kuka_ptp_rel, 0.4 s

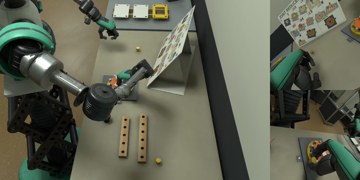R joints 69 49 -91 94 114 -65 -85, 379 -117 73, -2 3 -100, -47 88 3, 13, tips 15 33 124, 24 61 125, 6 62 125, -10 42 57, -22 41 52. L joints 86 83 -114 126 43 -37 45, 396 258 99, 1 0 -100, -94 34 -1, 11, tips 17 -28 106, 17 -66 108, 6 -44 74, -10 -40 66, -21 -39 59. Torso joints 363. Base. Camera 141 -1041 1051, 21 67 -72, 95 -30 0

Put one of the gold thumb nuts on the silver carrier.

R: PTP_REL {A1 6.00, A2 -20.86, A3 -1.19, A4 -18.15, A5 2.29, A6 -19.77, A7 -18.69}
R: GRIP(0.0)
L: PTP_REL {A1 0.09, A2 0.06, A3 0.04, A4 0.08, A5 0.13, A6 -0.08, A7 -0.10}
